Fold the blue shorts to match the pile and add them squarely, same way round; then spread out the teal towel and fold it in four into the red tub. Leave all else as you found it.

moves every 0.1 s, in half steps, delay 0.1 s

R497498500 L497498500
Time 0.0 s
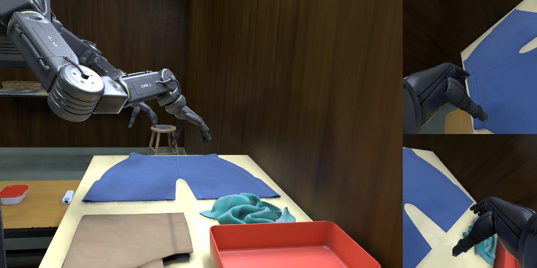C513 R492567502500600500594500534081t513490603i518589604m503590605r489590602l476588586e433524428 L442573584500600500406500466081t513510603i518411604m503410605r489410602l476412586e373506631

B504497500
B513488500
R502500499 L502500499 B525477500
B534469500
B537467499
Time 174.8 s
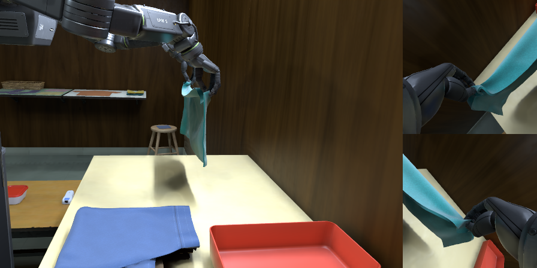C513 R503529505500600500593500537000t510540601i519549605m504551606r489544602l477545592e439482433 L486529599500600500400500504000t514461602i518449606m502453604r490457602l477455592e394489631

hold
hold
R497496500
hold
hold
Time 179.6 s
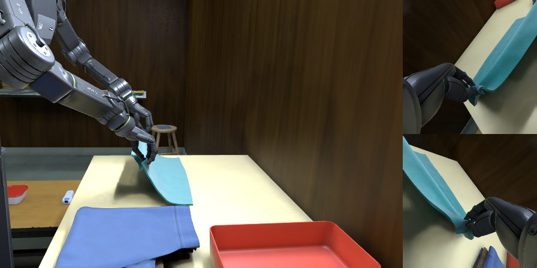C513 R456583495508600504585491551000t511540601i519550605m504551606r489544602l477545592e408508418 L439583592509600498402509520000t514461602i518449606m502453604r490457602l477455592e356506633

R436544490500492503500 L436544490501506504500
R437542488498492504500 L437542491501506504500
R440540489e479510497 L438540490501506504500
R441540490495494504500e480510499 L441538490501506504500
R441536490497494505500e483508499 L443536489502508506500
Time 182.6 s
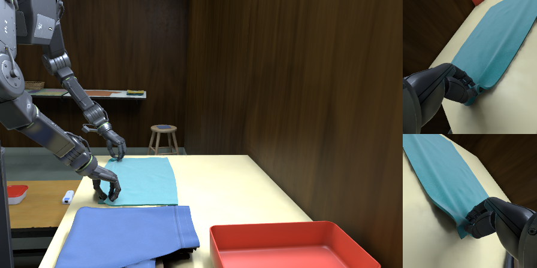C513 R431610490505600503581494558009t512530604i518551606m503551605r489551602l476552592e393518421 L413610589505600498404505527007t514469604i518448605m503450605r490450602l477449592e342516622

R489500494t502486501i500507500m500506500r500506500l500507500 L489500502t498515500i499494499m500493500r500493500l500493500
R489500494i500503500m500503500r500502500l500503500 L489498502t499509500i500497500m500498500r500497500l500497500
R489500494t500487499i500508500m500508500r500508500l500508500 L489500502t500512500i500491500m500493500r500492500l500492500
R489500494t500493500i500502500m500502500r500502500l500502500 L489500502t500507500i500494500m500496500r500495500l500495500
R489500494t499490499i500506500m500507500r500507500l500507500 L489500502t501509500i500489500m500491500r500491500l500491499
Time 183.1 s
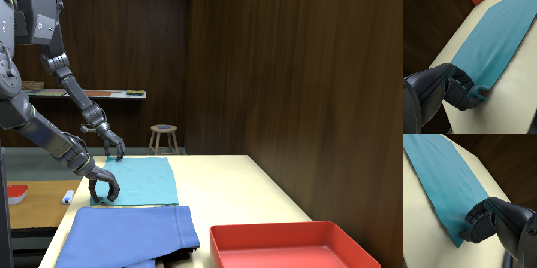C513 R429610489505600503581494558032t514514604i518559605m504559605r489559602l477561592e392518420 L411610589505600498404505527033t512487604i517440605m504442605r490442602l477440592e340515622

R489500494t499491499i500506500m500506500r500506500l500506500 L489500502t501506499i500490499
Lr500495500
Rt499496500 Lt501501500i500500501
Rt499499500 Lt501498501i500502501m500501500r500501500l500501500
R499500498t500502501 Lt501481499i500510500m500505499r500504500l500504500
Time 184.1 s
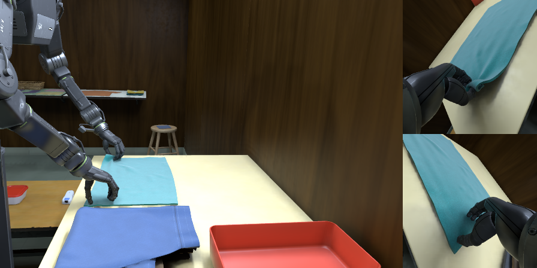C513 R428610488505600503581495558044t513509604i518566605m503565605r489566602l477567592e391518419 L410610589505600498404505527004t515462599i518446603m504446603r490442602l476440591e339515622

Rt500504500 Lt499507504m500502501r500506500l501506500
Rt500504500 Lt499506503i500501500m500502501r500505500l501505500
Lt499505502
Lm500502500r500503500l500503500
Li500500501m500502500r500502500l500502500
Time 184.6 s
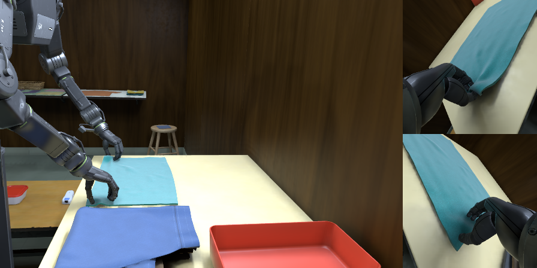C513 R428610488505600503581495558039t512514604i518566605m503565605r489566602l477567592e391518419 L410610589505600498404505527010t513471603i517448604m504449605r490451602l477449591e339515622

Lt500502501
Rt501501500 Lt500502501i500499501m500501500
R500498500 L497498500t500505501i500497500m500497500r500496500l499497501
R500494500 L496498501t500503500i500498500r500495500l500495501
R500490500 L493496501t500508500i500493500m500490500r500492499l500491501
R499488498 L493496501t500502500i500499500m500496500r500494500l500494500
R497486500t500499500e509492492 L491494502t500507500i500494500m500492500r500490500l501492500
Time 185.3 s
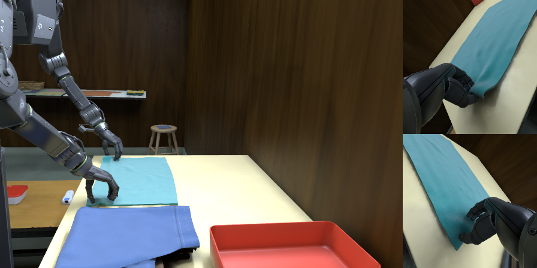C513 R428609488505600503581494558039t513514604i518566605m503565605r489566602l477567592e392517419 L409610590505600498404505527022t513478604i517443605m504444605r490446602l477444592e339515622

R497486500 L493494501t500502500i500499500m500498500r500495500l500496499
R500484500 L493492501t500507500i500493500m500493500r500492500l500491499
R503484500 L493492501t500502500i500498500m500498500r500498500l500497499
R506484500 L493490501t500507500i500493500m500493500r500493500l500493500
R507482502 L493488501t500502500i500498500m500499500r500498500l500498500
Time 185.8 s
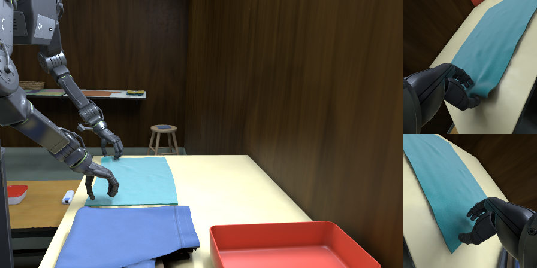C513 R428607488505600503581494558039t513514604i518566605m503565605r489566602l477567592e393516417 L408609590505600498404505527033t513484604i518438605m504437605r490437602l477435591e337514623

R510480502 L493486501t500507500i500493500m500493500r500493500l500493500
R511480501 L493486501t500511500i500490500m500490500r500490500l500492500
R508484501 L494488502i500490500m500490500r500490500
hold
R502496499 Ll500497499
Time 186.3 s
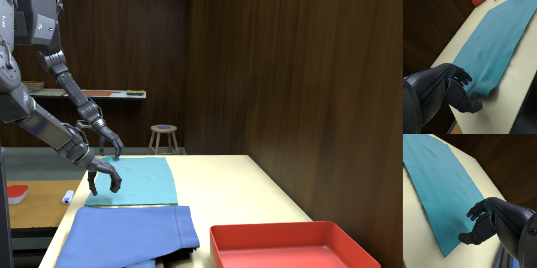C513 R430603489505600503581494558040t513514604i518566605m503565605r489566602l477567592e395514416 L407606590505600499404505527057t513495604i518426605m503426605r489425602l477425592e336512625

hold
hold
L499500498
hold
hold
L499500498
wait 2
R500494500500502500500 L512498508504496510500
R503488500500504500500 L523498517504492520500
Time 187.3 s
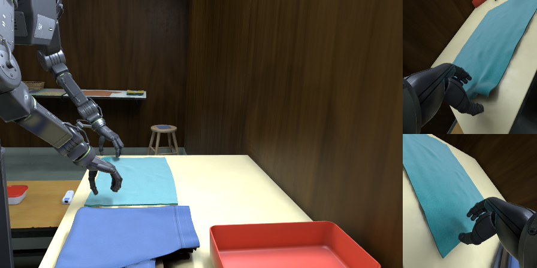C513 R430603489505600503581494558040t513514604i518566605m503565605r489566602l477567592e395514416 L407606590505600498404505527060t513497604i518425605m503425605r489424602l477423591e337512625

R507484502500506500500 L529496525509490529500
R510484502501508502500 L524498524509490532500e583476534
R511484501498508501500 L512504516507492526500e558484521
R510482499498508501500 L502510509e533496508
R510482499500508500500 L494514502e511504498
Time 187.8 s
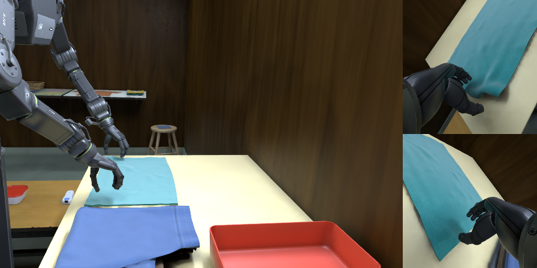C513 R432600489504600503584495555040t513514604i518566605m503565605r489566602l477567592e396513416 L411607594488599503403488521060t513497604i518425605m503425605r489424602l477422591e350509630

R510482499500508500500 L492514499e500508494
R510482499 L485510495e495506494
R513482499500506500500 L479506494e486502496
R513484499500506500500 L471502491e479500497
R513484499498508501500 L462500490e473498497
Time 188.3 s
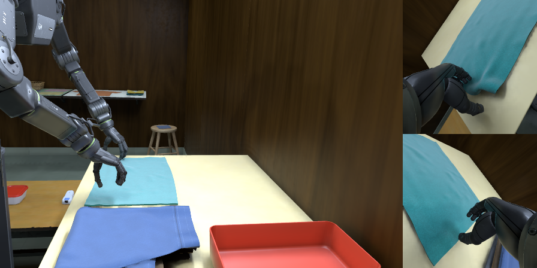C513 R434597489504600502586495551040t513514604i518566605m503565605r489566602l477567592e397512415 L409609594486599503403486521060t513497604i518425605m503425605r489424602l477422591e349510629

R513484499498508501500 L457500490e469498498
R516482500498508501500 L457500490e469496498
R516482500500508500500 L461500492e475496498
R518482500500506500500 L465500493e477496498
R518482500500506500500 L468500493e479496500
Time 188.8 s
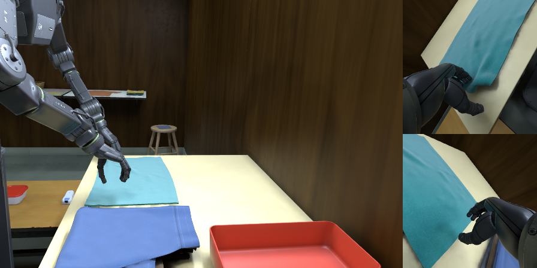C513 R437594489503600501589496546040t513514604i518566605m503565605r489566602l477567592e398511415 L401609592486599503403486521060t513497604i518424605m503424605r489424602l477422591e343509629

R518482500500506500500 L470500497e480496499
R518482500500506500500 L470500499e480496499
R521484500500506500500 L469500501e482494500
R521484500500506503500 L469500503e480492501
R523484499500506503500 L466500506e479490503
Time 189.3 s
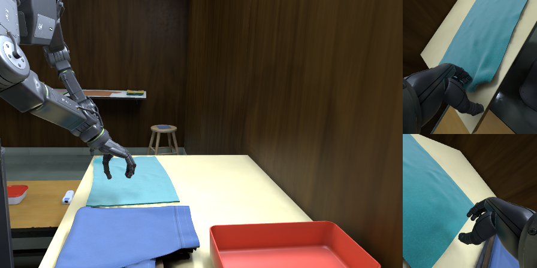C513 R441590489503600501591497542040t513514604i518566605m503565605r489566602l477567592e400510415 L396609592486599503403486521060t513497604i518424605m503424605r489424602l477422591e339508629

R523482499498506501500 L464500513e477486504
R526482499500506500500 L462500517e477486504
R526482499500506500500 L465500517e480486504
R527482500500508500500 L473498515e483486504
R527484500 L484488512e489484509
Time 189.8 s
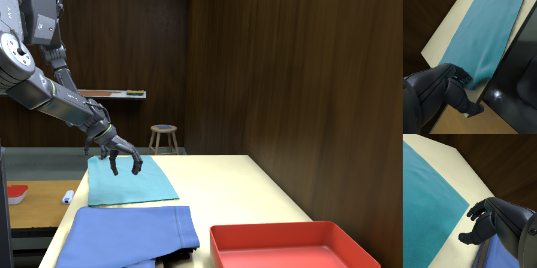C513 R447587489502600501592498539040t513514604i518566605m503565605r489566602l477567592e403509416 L389609594486599503403486521060t513497604i518424605m504424605r489424602l477422591e335506629

R528484499500506500500 L489476509e493478514
R530484498500506500500 L495460507e497468521
R530482498498506501500 L497452503t500499500i500501500m500501500r500501500l500501500e500464524
R531482499498508501500 L504452502500496497500e500466521
R533482498 L515456502500492494500t500498500i500502500m500502500r500502500l500502501
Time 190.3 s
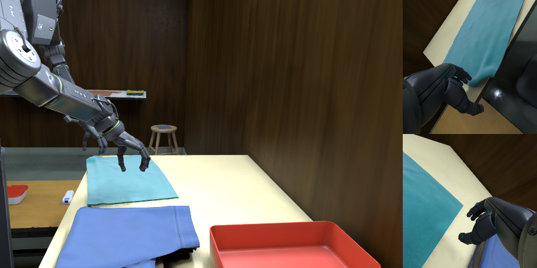C513 R452584489502600500594498535040t513514604i518566605m503565605r489566602l477567592e406508417 L387603596486599503403486521059t513497604i518425605m504425605r489424602l477424591e334500633

R533484498500506500500 L530462503499490493500t500494500i500502500m500501500r500502500l500503500
R534484497500506500500 L545466509499488493500t500497500i500502500m500502500r500502500l499500500
R536484498500506500500 L562468510498488494500t500494500i500503500r500502500
R536484498501508502500 L577470512499486493500t500499500m500503500r500503500l500500499
R537482500 L591472513499486493500t500496500m500501500r500502500l500501500
